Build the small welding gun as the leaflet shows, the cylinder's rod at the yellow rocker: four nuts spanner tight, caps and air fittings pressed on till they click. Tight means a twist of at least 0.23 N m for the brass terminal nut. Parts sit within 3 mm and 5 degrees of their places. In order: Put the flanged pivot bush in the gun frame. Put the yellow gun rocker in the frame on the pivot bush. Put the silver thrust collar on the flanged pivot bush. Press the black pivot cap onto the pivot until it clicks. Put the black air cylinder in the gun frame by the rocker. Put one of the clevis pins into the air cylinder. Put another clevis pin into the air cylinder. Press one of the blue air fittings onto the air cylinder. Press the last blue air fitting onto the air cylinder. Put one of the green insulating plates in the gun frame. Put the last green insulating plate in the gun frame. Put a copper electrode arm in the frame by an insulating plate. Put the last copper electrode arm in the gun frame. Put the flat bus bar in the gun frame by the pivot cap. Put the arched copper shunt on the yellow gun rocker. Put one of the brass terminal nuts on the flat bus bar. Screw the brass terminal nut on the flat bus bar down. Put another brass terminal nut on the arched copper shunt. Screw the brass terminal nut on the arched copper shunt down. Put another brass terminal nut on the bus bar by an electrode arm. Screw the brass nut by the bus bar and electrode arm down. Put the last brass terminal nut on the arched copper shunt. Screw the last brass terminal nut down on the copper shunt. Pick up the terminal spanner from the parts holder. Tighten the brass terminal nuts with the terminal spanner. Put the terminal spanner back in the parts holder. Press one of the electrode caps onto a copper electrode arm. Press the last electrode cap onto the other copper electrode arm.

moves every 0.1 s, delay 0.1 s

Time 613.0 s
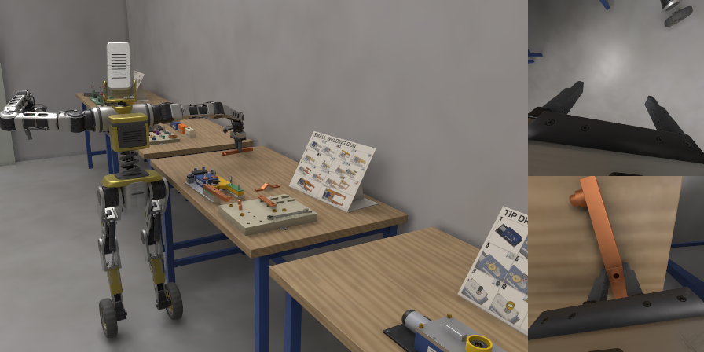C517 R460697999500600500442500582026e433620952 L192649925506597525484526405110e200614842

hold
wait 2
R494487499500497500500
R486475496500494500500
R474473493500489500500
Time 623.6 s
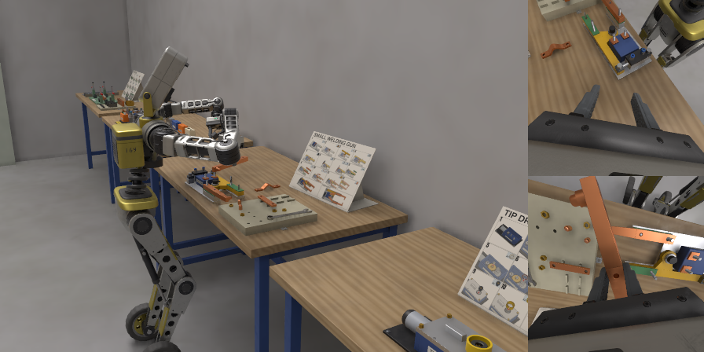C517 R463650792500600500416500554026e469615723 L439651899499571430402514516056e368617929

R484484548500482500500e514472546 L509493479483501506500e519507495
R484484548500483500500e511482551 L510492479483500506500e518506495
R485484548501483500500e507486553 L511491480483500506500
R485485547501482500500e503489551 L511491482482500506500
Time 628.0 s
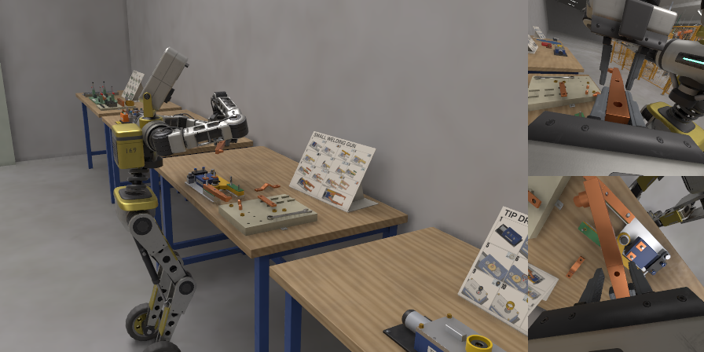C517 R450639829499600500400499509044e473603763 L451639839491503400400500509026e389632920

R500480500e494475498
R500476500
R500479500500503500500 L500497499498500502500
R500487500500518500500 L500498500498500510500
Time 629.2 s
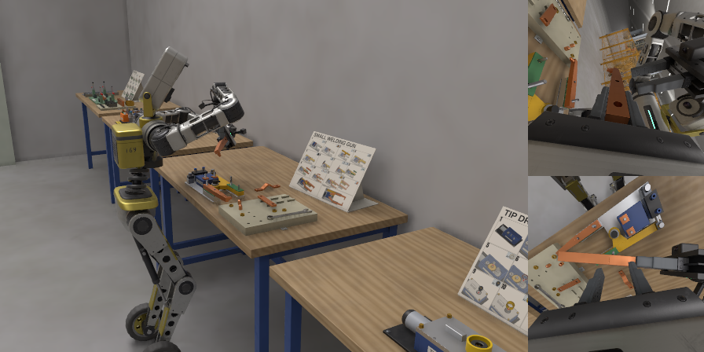C517 R450630830500600500500500600044e466584760 L451639839491502400472404501026e391622921

R500499500500554500500 L499497500503500553500e505484498
R499500500500554500500 L499497500503500553500
R499500500501553500500 L500497499503499553500
R499500500501553500500 L500498499503499553500e505484496
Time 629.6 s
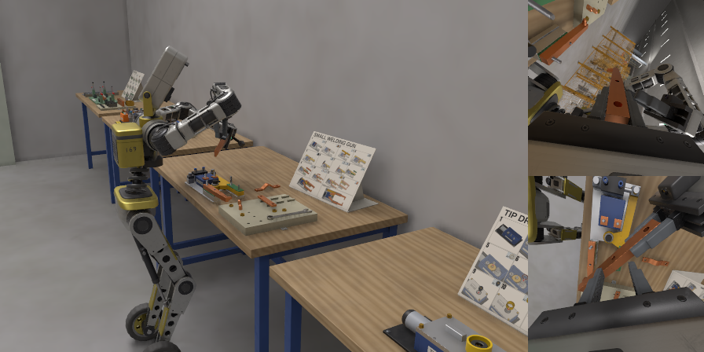C517 R450630830500600500573500568044e464578759 L451639839491502400550414494026e393615920

R500500499500552500500 L500497500503500552500
R500499499500547500500 L499497500503500550500
R500499500500540500500 L499496500502499547500
R499500500500526500500 L500497500501499538500
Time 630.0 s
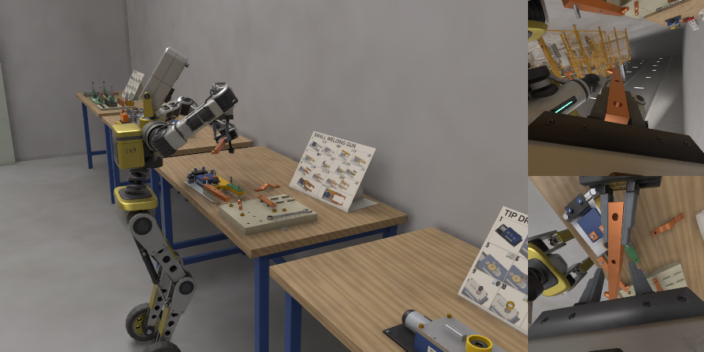C517 R450629829500600500600500503044e460574758 L451639839491502400596473491026e395607918

R499500500500514500500 L500498500501500528500e503499498
R500500500 L500498499500500516500
R500500500500501500500 L499497500498500506500
L499497500
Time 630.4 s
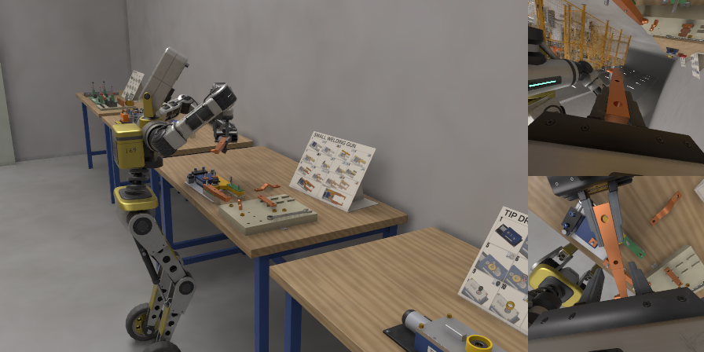C517 R450630830500600500600500491044e460573758 L451639839491502400600501491026e395606917

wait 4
R499499500
hold
hold
hold
R499511499
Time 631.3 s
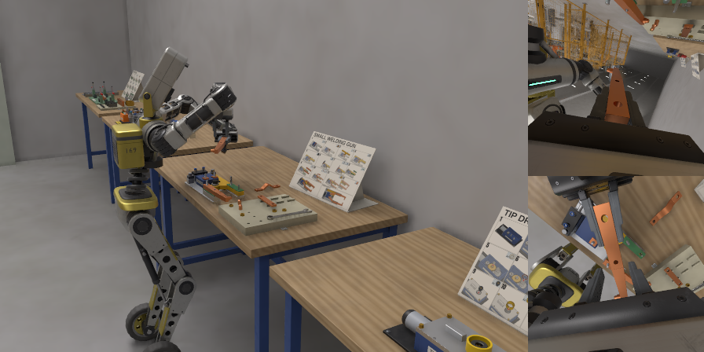C517 R450629830500600500600500491044e460573758 L451639839491502400600500491026e395606917

R499522499
R499525499500501500500
R500522500
R499513500
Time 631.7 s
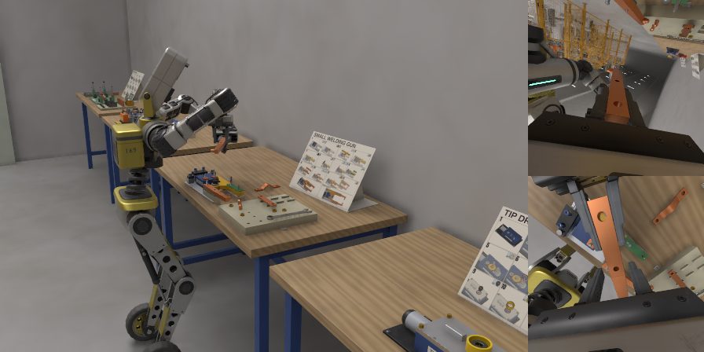C517 R450639829500600500599500490044e462577759 L451639839491502400600500491026e395606917

hold
hold
R500499500500500500460
R500500500500500500460
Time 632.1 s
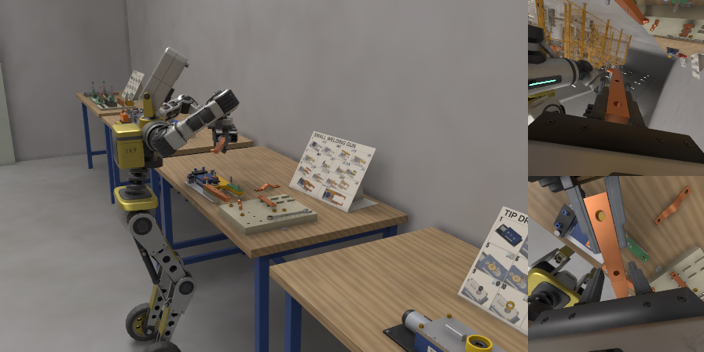C517 R450640829500600500600500490027e462577759 L451639839491502400600500491026e395606917

R499500500500500500473
hold
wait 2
L500498500498500500530
hold
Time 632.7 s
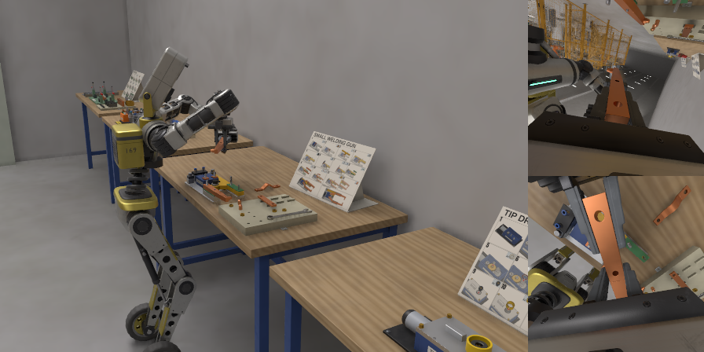C517 R450640829500600500599500490026e462577759 L451639839491502400600500491027e395606917

hold
hold
L500501509
L502500525
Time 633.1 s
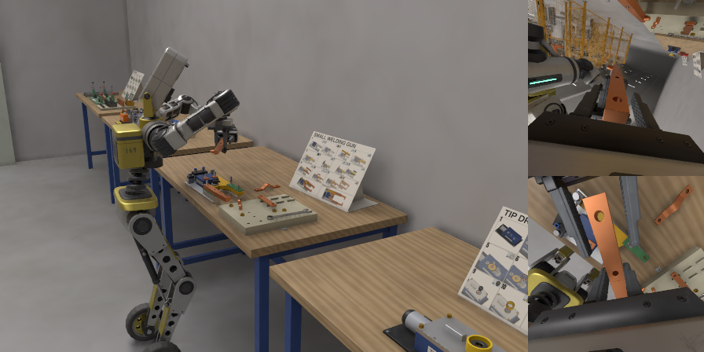C517 R450641829500600500600500490026e463577759 L451638839491500400600500491056e395607918

L504501539
L504501547
L501495549500499499500e486510509
L496485546501497496500e479502511
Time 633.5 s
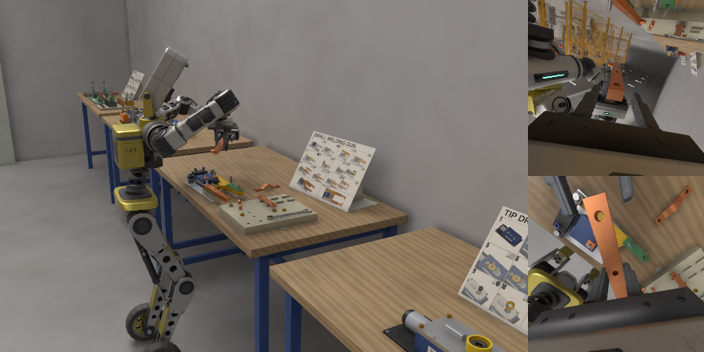C517 R450641829500600500600500490026e463577759 L452638857491500400600500491056e390610921

L489474538501495492500
L483464528502493489500
L478459520502492488500
L474458517502492487500
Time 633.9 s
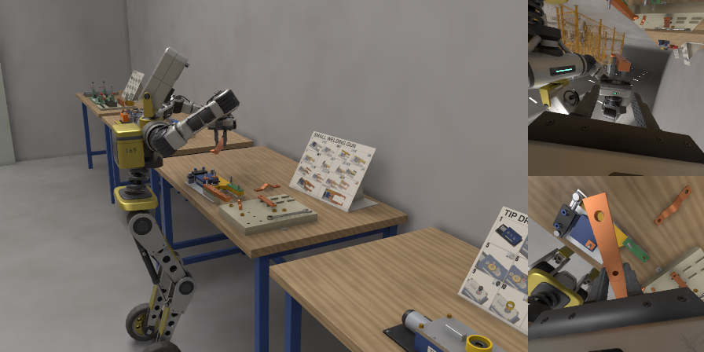C517 R450641829500600500600500490026e463577759 L447625873501503400599487500056e374605926

R500497500 L471460515503492487500
L469461513503492486500
L470464510503492487500
L472468508502493488500
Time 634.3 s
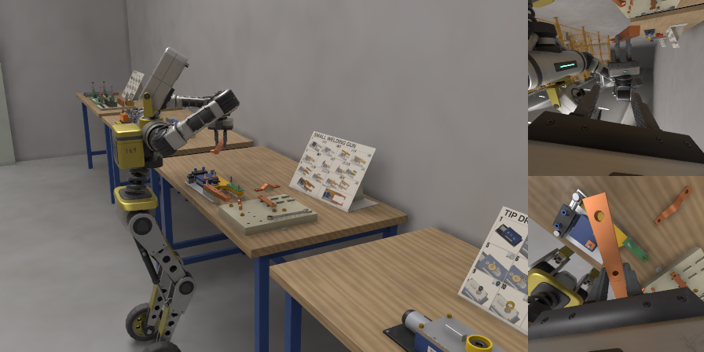C517 R450641829500600500600500490026e463577759 L432606880516507402593465513056e351606928

L480478505501496492500
L491490502501498496500
L499498500500500499500
L500500500
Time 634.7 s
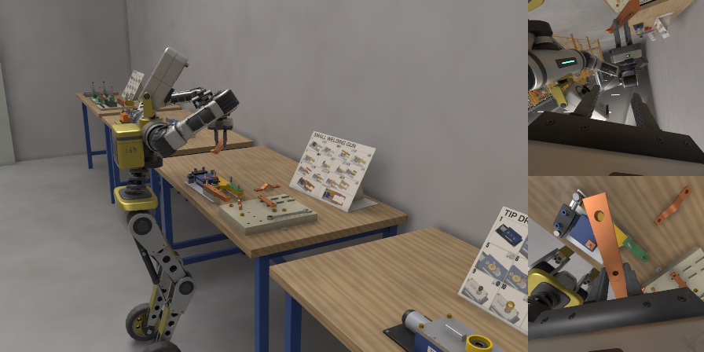C517 R450641829500600500600500490026e463577759 L427600881521507403589457517056e344608928

hold
R504503496500496500500
R512514488500490500500
R518523481500485500500
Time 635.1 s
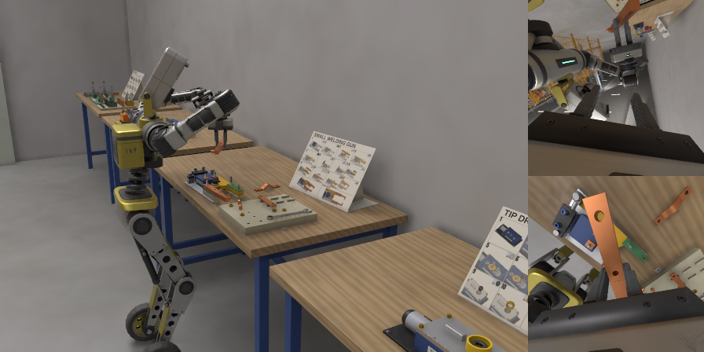C517 R451643828500600500600500495026e464580756 L427600881521506402589457516056e345608928

R521527478499483500500e509516480
R521528478499482500500
R521528479499482500500
R522528478499482500500
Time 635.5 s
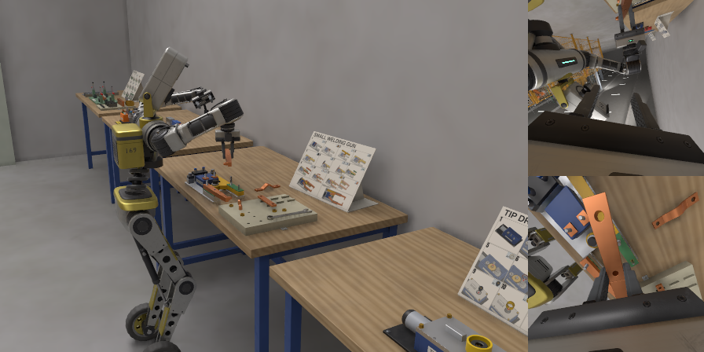C517 R461656819500600500598500522026e469589747 L427600881521506402589457516056e345608928

R522528478499482499500
R519527481499484499500
R514524486499488500500
R509517491500493500500
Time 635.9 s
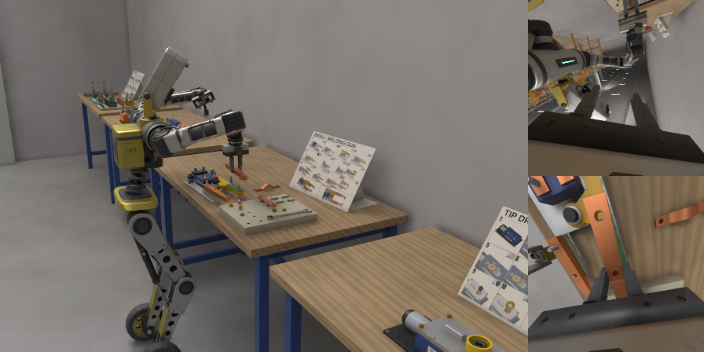C517 R470670810501600499589500546026e471598741 L427600881521506402589457516056e345608928

R504507496500497500500
R500500499
R500498500
hold
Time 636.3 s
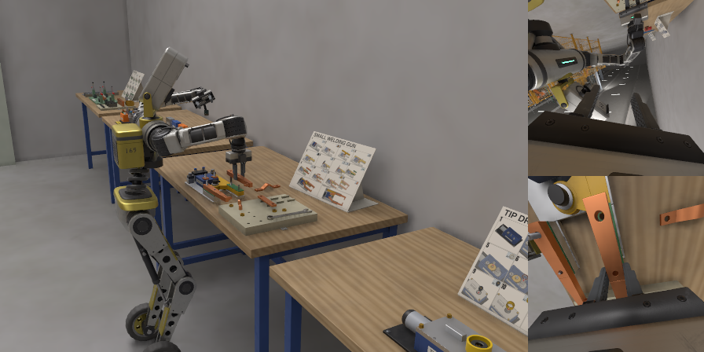C517 R472674808500600499586500550026e471599740 L427600881521506402589457516056e345608928

hold
hold
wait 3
R499501500500499499500
R499506501
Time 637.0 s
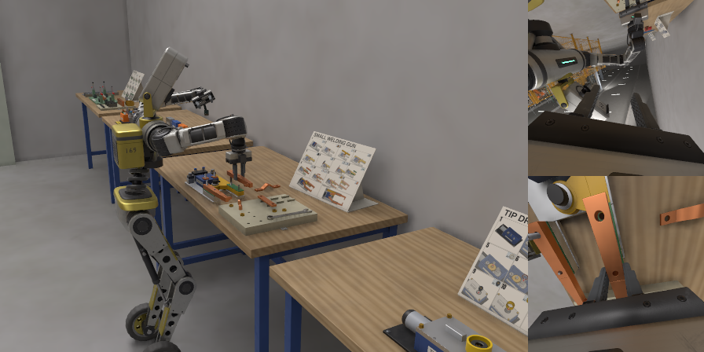C517 R472675808501600499586500550026e471600740 L427600881521506402589457516056e345608928

R499508501e501500504
R500507500
R500503500
hold
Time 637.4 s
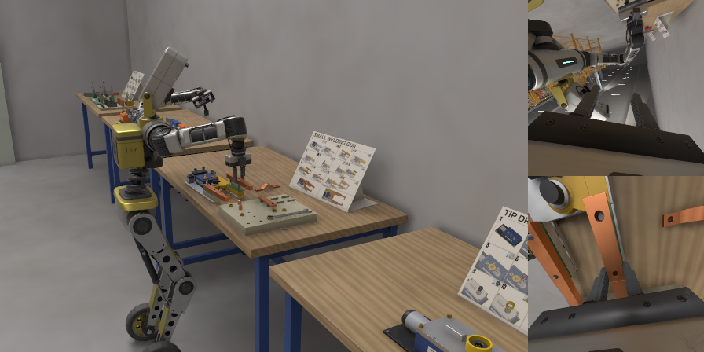C517 R472679808501600499586500551026e472601741 L427600881521506402589457516056e345607928

hold
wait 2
R500504500
R500511501
R500514500
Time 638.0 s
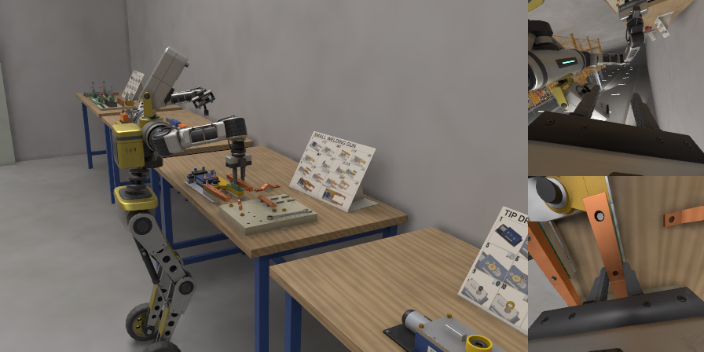C517 R472681808501600499586500551026e472602742 L427600881521506402589457516056e345607928

R500512500
R499506500
hold
hold
